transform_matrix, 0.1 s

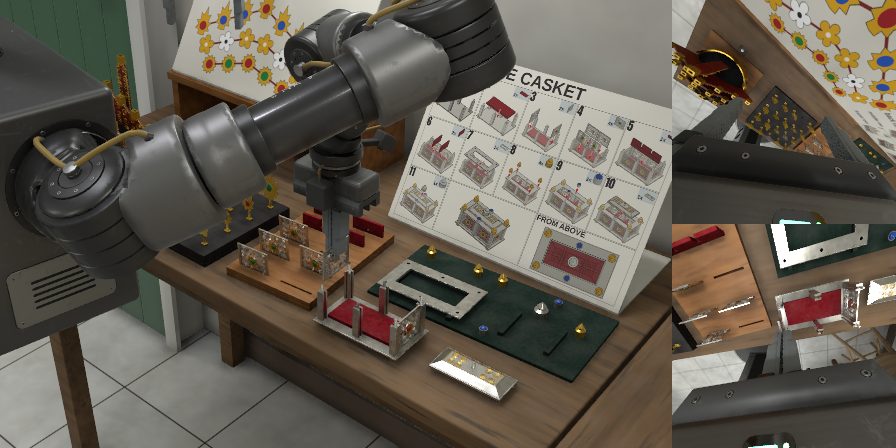R 428 -174 121, 0 0 -100, 23 -97 0, 1. L 536 318 287, 0 0 -100, 64 -77 0, 110. Base. Camera -223 -975 788, 54 66 -52, 78 -63 1
right matrix: 0.974 0.228 0.001 0.428 0.228 -0.974 -0.002 -0.174 0.001 0.002 -1.000 0.121; gripper: 0.001
left matrix: 0.768 0.640 0.001 0.536 0.640 -0.768 -0.003 0.318 -0.001 0.004 -1.000 0.287; gripper: 0.110
base: 0.000 0.000 0.000

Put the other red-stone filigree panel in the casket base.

right matrix: 0.974 0.228 0.001 0.429 0.228 -0.974 -0.002 -0.174 0.001 0.002 -1.000 0.119; gripper: 0.000
left matrix: 0.768 0.640 0.002 0.535 0.640 -0.768 -0.003 0.318 -0.001 0.004 -1.000 0.288
